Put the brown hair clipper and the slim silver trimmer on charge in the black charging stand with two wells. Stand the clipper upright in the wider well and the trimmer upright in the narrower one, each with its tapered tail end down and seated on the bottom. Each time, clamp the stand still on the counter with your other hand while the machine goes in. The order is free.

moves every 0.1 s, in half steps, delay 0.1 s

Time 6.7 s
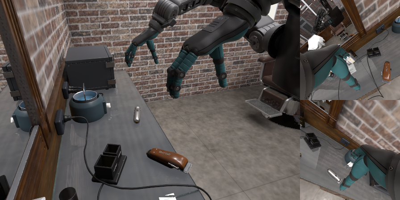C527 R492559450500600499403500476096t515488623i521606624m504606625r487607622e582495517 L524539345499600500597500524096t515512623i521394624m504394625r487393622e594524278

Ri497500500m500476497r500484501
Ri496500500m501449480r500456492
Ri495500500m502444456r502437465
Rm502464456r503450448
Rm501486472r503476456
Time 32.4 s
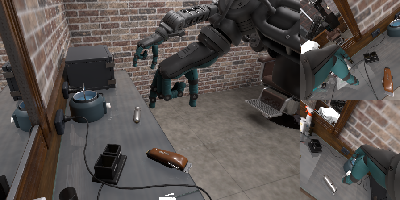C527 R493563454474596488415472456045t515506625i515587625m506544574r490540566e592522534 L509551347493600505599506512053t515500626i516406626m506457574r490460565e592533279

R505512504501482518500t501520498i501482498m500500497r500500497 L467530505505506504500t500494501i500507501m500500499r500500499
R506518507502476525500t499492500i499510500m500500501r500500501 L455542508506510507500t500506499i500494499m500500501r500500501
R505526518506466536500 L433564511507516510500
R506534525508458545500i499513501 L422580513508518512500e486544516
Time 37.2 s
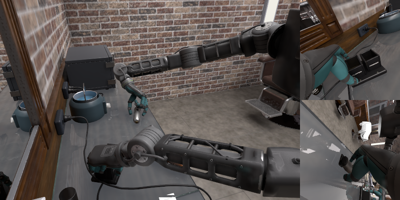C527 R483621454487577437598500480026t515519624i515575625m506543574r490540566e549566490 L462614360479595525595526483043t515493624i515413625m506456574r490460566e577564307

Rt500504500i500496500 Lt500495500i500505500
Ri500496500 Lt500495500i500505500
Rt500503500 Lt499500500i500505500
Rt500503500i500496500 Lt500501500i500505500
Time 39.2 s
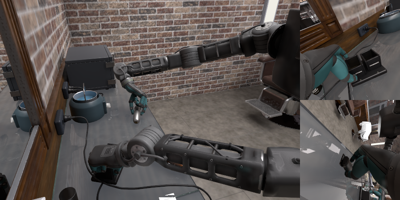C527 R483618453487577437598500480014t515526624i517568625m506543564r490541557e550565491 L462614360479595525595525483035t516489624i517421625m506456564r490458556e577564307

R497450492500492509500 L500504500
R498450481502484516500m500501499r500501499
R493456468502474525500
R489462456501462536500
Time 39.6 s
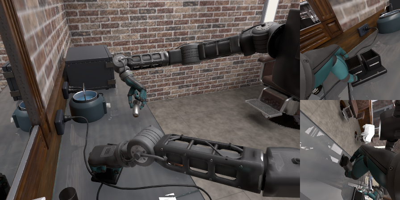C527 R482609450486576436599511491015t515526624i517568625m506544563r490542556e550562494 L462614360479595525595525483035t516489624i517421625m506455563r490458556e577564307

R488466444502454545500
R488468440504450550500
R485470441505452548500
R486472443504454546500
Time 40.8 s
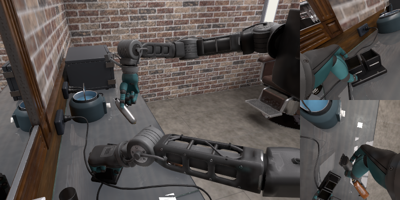C527 R473591411486564425502576565015t516527624i517568625m506544563r490543556e546556490 L462614360479595525595525483036t516489624i516421625m506455563r490457556e577564307

R485482441503452547500
R486482443503454547500
R486484443503454547500
R486484443503452547500
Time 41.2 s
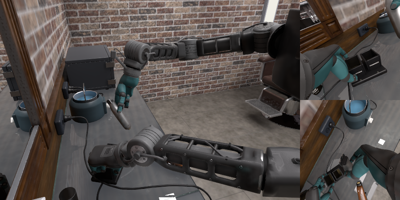C527 R469587397491562422448564556015t516527624i517568625m506544563r490543556e546556489 L462614360479595525595525483036t516489624i516421625m506455563r490457556e577564307

R485486441504450550500
R483486440504450550500
R486490443503452547500
R486494448503458543500
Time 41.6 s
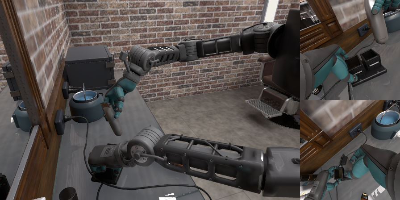C527 R467585386497562422416541535015t516527624i517568625m506544563r490543556e545558486 L462614360479595525595525483036t516489624i516421625m506455563r490457556e577564307

R488500459501466536500
R492508470501474527500
R495516482500484515500
R497516492499494506500
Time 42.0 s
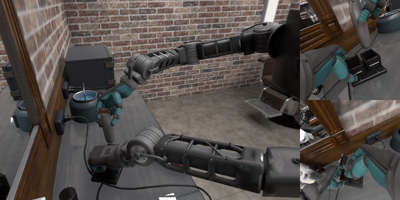C527 R465586379500563422404522517015t516527624i517568625m506544563r490543556e545560484 L462614360479595525595525483036t516489624i516421625m506455563r490457556e577564307

R498512499
hold
R502500501500500500500
hold
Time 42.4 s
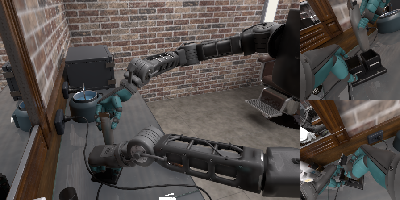C527 R465588379500563422404521517015t516527624i517568625m506544563r490543556e545560484 L462614360479595525595525483036t516489624i516421625m506455563r490457556e577564307

hold
R502502501500502504500
R505506502502504510500
R509516504503506512500
R510522502503506512500
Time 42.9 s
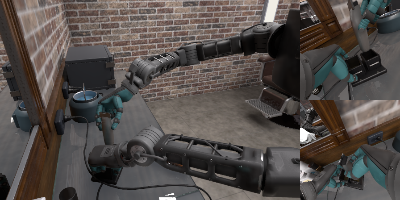C527 R465589379496564423403516519015t516527624i517568625m506544563r490543556e546562485 L462614360479595525595525483036t516489624i516421625m506455563r490457556e577564307

R508530501502504510500
R504534500
R502538501
R502538501
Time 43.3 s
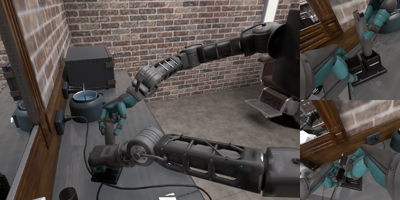C527 R466595379490564424403510522015t516527624i517568625m506544563r490543556e547566486 L462614360479595525595525483036t516489624i516421625m506455563r490457556e577564307

R501532503
R500526504
R499518502
R499514502
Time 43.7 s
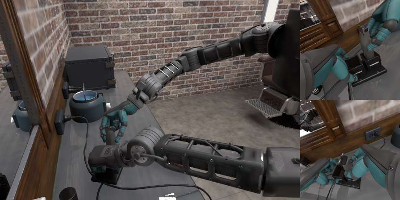C527 R466602380490564424403510521015t516527624i517568625m506544563r490543556e548568485 L462614360479595525595525483036t516489624i516421625m506455563r490457556e577564307

R501510503498500499500
hold
R501504503497500501500
R501504503
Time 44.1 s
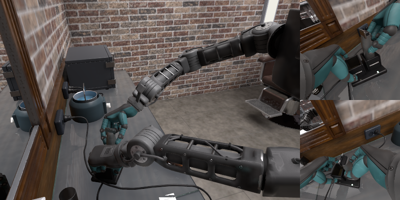C527 R466604380490563423403511521015t516527624i517568625m506544563r490543556e549569486 L462614360479595525595525483036t516489624i516421625m506455563r490457556e577564307

hold
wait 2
Rt501514496i501486496
Rt499500500i500499500
Rt500498500i500502500
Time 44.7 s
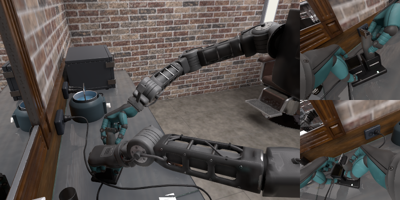C527 R466604380490563423403510521017t517525624i517569625m506544563r490543556e549569486 L462614360479595525595525483036t516489624i516421625m506455563r490457556e577564307

Rt500496500i500504500
Rt500489500i500511500m500499503r500499502
Rt499482500i500519500m500500506r500498506
Rt498486500i499513500m500498507r500497507
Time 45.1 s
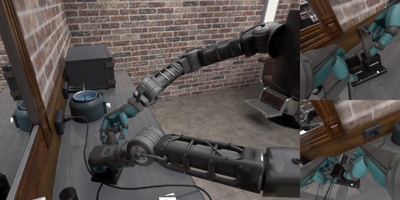C527 R466604380490563423403511521031t517516624i517580626m506544566r490542558e549569486 L462614360479595525595525483036t516489624i516421625m506455563r490457556e577564307

Ri499506500m500500506r500498507
Rt499499500i499499500m500500505
Rm500501504r500500503
R501502503t500499500i500501500 Lt501484499i500515498
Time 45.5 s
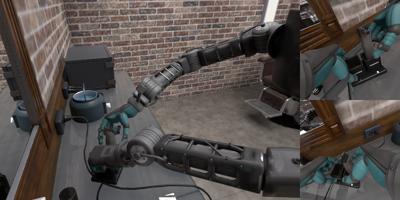C527 R466604380490563423403511521041t515508624i515585625m506543573r490540565e549569486 L462614360479595525595525483036t516489624i516421625m506455563r490457556e577564307

R501504507 Lt500499500i500501500
R503508512504500500500t500496500i500504500 L500502500t500502500i500498500
R503514512513498501500 L500502500t501504500i501496500
R502518510523496504500 L500500500t500509500i500490500m500501503r500501502
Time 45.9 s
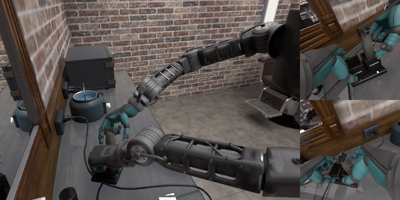C527 R467607383490567427403509521047t515505624i515589626m506544574r490540566e549569487 L462614360479595525595525483041t516492625i516418625m506455563r490457556e577564307

R500520504531496505500 L501494498t500513500i500485500m500500506r500501505
R499520497531496505500t500504500i500497500 L502482495t499508500i499489500m500500506r500501505
R497520492526496505500t500511500i500490500m500500498r500500498 L508466488i499495500m500500506r500501505
R497520492518498504500t500506500i500495500m500500501r500500501 L516452485499502502500t499498500i499501500m500501505r500501505
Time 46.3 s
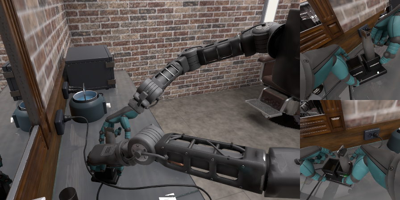C527 R467611383489580440402501519042t515508624i515586626m506544574r490540566e547566483 L463610359479595525595526483057t516502625i515405626m506456569r490458561e578563305

R500518491t500505500i500496500m500500501r500500501 L524442485498506504500m500501504r500501504
R501512494504500500500t500503500i500495500m500500501r500500501 L540442490495516506500t500497500i500503500m500500503r500501503
R500506496i500495500 L557448500491530511500t500488501i500512501m500500499r500500499e530478439
R499500497500500500500t500503500i500495500 L573460509485542518500t500497500i500503500m500500501r500500501e539478434
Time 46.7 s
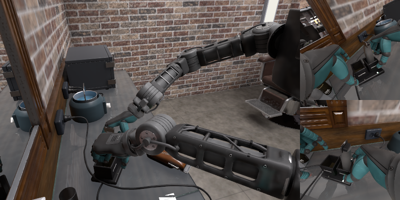C527 R466614381489582444402500519032t515514624i515578626m506544574r490540566e546567480 L473597357476594523589531467046t515495625i515413626m506456573r490459565e583559294

Rt500504500i500495500 L587470517481554522500t500489500i500510500m500500498r500500499e543488438
Ri500495500 L596478521479562526500t500505499i500494499m500500502r500500502e548496443
Rt500504500i499500500 L597484524479566528500m500500501
Rt500509499i500490498m500500499r500500499 L591488522477566527500
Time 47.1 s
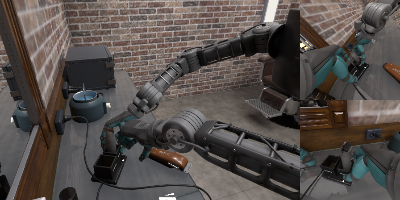C527 R466613381489582444402500519029t515516624i515576626m506544574r490540566e546567480 L490593361468592520564537432047t515495625i515411626m506457574r490459566e593557281

Rt501519496i502480495m500500497r500500497 L584494518478566525500
Rt502528493i504470491 L576498517480564524500
Ri504472492m500500497r500500497 L571504517480564524500
Rt502528493i504471492m500500497r500500497 L566508515479564526500
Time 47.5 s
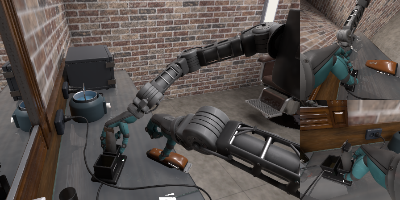C527 R466614381489582444402500519026t515518624i516575625m506544571r490540563e546567480 L508592365459588523512530405051t515498624i515408625m506457574r490459566e599560277

R500502500m500500497 L560514512479562526500
Rm500500497r500500497 L555518510478562525500e501508503
R500502500 L550522510478562525500e496504505
Rm500500497r500501497 L542528510480558524500e491506509
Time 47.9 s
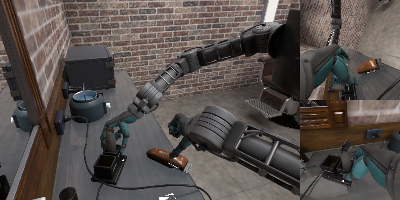C527 R466614382489582444402500519026t516518624i517574625m506544567r490540559e546567480 L519596367453584528465512407051t515498624i515408625m506457574r490459566e600562277

L530536511485550519500
L514540513487536514500
Rm500500497r500501498 L500542515491522509500
L492538514496512505500
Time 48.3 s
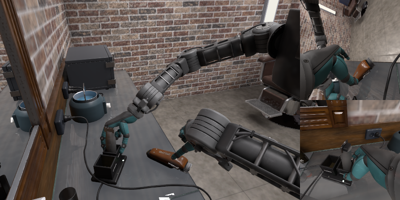C527 R466614382489582444402500519026t516518624i517574625m506544564r490542557e546567480 L521605370452582533444500417051t515498624i515408625m506457574r490459566e598565280

L489526510
L491516505
hold
hold
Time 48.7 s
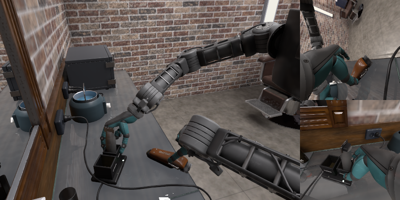C527 R466614382489582444402500519026t516518624i517574625m506544563r490542556e546567480 L520608371453582533443500418051t515498624i515408625m506457574r490459566e596567283

hold
L495504502
L490512507t500498500i500502500
L483524514t500493501i500506501m500500499r500500498
L477532516t500495500i500505500m500499500r500501500
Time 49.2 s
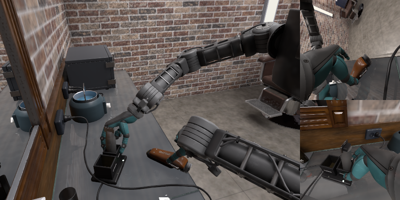C527 R466614382489582444402500519026t516518624i517574625m506544563r490542556e546567480 L518610373453582533443500418048t515496624i515410625m506457574r490459566e595568285

L477536518t500492500i500508500m500500499r500500499
L478536514t500499500i500501500m500500501r500500501e482508525
L483530512t500493500i500507500m500500499r500500499
L488522508t500502500i500498500m500500501r500500501
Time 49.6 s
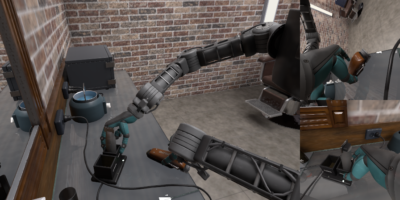C527 R466614382489582444402500519026t516518624i517574625m506544563r490542556e546567480 L513617376453582533443500418040t515491625i515415626m506456574r490460566e591570290

L493514506
L495510502
R501502498 L497504501
hold
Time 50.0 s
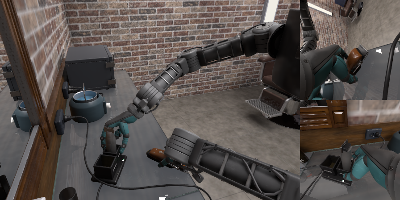C527 R466614382489582444402500519026t516518624i517574625m506544563r490542556e546567480 L512620377453582533443500418042t515492625i515414626m506456574r490460566e590572292

hold
Lt500496500i500504500
hold
Li500504500
Lt500496500i500505500
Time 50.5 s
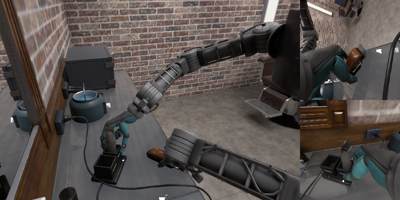C527 R466614382489582444402500519026t516518624i517574625m506544563r490542556e546567480 L512619377453582533443500418037t515489625i515418626m506456575r490460567e590572292

Li500505500
Lt500497500i500505500
Lt500497500i500505500
Lt500496500i500505500
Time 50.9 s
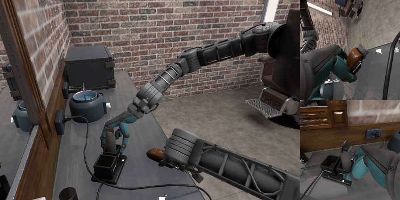C527 R466614382489582444402500519026t516518624i517574625m506544563r490542556e546567480 L512619377453582533443500418030t515485625i515424626m506456575r490460567e590572292

Lt500496500i500506500
Lt500496500i500500499
Lt500496500i500498500
Lt500495500
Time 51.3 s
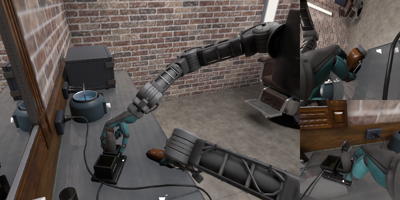C527 R466614382489582444402500519026t516518624i517574625m506544563r490542556e546567480 L512619377453582533443500418026t515481625i515426625m506456575r490460567e590572292

Lt500495500
Lt500495499i500506499r500500499
Lt501486497i502516497m500500497r500500497
Lt501485497i502516497
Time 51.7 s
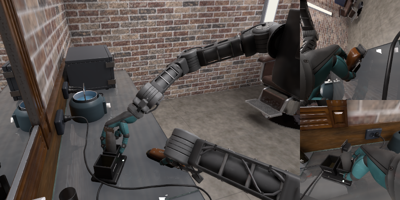C527 R466614382489582444402500519026t516518624i517574625m506544563r490542556e546567480 L511619377453582533443500418021t515478624i515427625m506456574r490460566e590572292

Lt501489498i501511498m500500497r500500497
Lt501487497i501513497m500500497r500500497
Li501514497m500500497r500500497
Lt501486497i502515497m500500497r500500497
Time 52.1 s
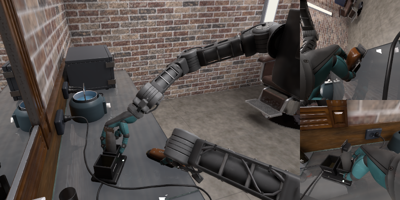C527 R466614382489582444402500519026t516518624i517574625m506544563r490542556e546567480 L511620377453582533443500418021t515477624i515427625m506456570r490459562e590572292

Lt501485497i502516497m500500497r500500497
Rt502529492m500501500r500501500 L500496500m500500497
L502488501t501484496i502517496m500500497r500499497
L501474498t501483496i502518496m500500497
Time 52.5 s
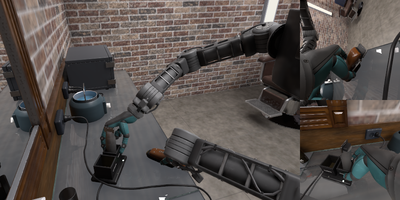C527 R466614382489582444402500519027t516518624i517575625m506545563r490543556e546567480 L512619377453582533443500418021t516477624i516427625m506456566r490459558e590571292

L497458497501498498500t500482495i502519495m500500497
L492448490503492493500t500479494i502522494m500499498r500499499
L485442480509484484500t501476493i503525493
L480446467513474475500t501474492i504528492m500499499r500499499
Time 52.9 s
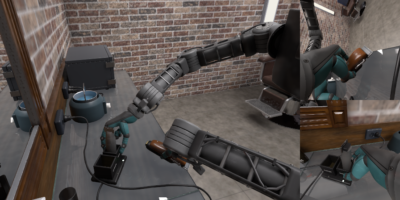C527 R466614382489582444402500519027t516518624i517575625m506545563r490543556e546567480 L510609375456583533448506415020t516476624i515427625m506456563r490458557e590568290

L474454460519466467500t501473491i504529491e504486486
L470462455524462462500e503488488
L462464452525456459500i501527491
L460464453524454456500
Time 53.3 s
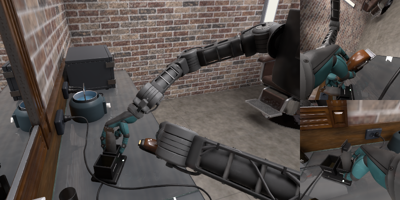C527 R466614382489582444402500519027t516518624i517575625m506545563r490543556e546567480 L504600364471588537484534407020t515477624i515428625m506455563r490457556e591566288

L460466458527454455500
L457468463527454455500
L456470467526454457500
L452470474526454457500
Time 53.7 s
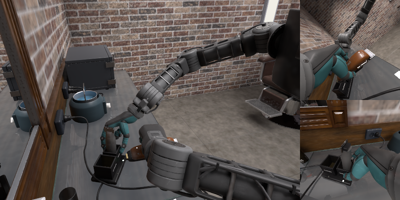C527 R466614382489582444402500519027t516518624i517575625m506545563r490543556e546567480 L495593357486587548528550418020t515477624i514429625m506455563r490457556e591565288

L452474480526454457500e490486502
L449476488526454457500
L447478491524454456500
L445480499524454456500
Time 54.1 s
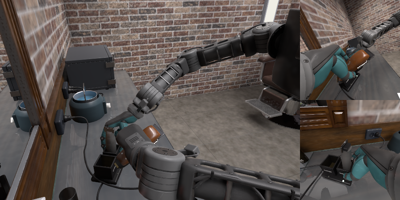C527 R466614382489582444402500519027t516518624i517575625m506545563r490543556e546567480 L484588355496579561568547444020t514477624i514429625m506455563r490457556e588563289

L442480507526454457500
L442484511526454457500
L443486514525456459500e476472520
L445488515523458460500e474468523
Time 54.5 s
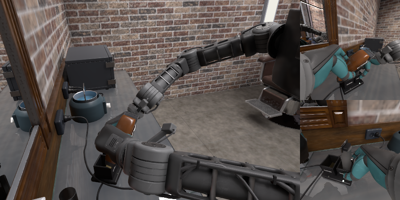C527 R466614382489582444402500519027t516518624i517575625m506545563r490543556e546567480 L474585358498569573591532473020t514477624i514429625m506455563r490457556e583558293

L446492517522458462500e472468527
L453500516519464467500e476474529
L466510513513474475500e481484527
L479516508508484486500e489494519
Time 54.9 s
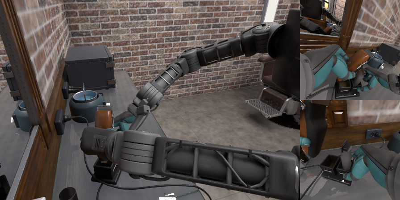C527 R466614382489582444402500519027t516518624i517575625m506545563r490543556e546567480 L463585362493558581600508502020t514477624i514428625m506455563r490457556e578553300

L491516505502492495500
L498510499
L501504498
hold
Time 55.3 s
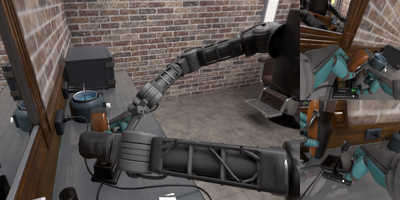C527 R466614382489582444402500519027t516518624i517575625m506545563r490543556e546567480 L463587362492558581600507504020t514477624i514428625m506455563r490457556e577553301

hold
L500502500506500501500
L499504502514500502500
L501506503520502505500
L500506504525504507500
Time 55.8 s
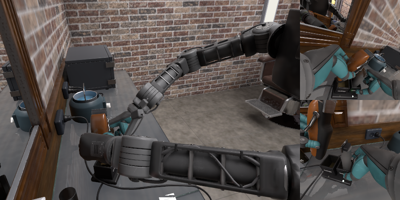C527 R466614382489582444402500519027t516518624i517575625m506545563r490543556e546567480 L463587363492552585600508504020t514476624i514428625m506455563r490457556e578558302

L498510504530502507500
L499512506530502507500
L498512504524502504500
L499516502516502503500
